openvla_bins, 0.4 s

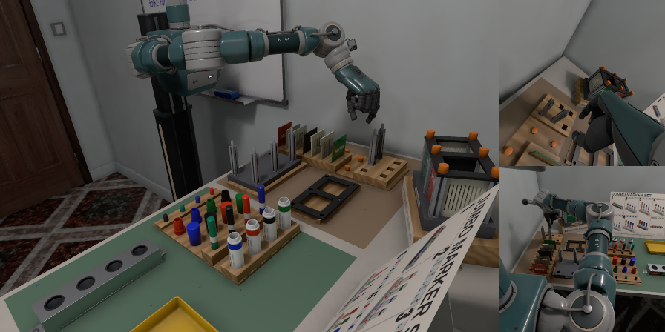R 302 -132 892, 7 88 46, 72 27 -63, 14, tips 15 27 124, 15 68 126, 7 43 74, -10 40 66, -22 39 59. Base. Camera 490, -8 -88 -46

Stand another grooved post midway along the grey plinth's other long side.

156 154 143 129 128 127 37 128 128 128 128 128 128 128 128 128 128 128 128 128 128 128 128 128 128
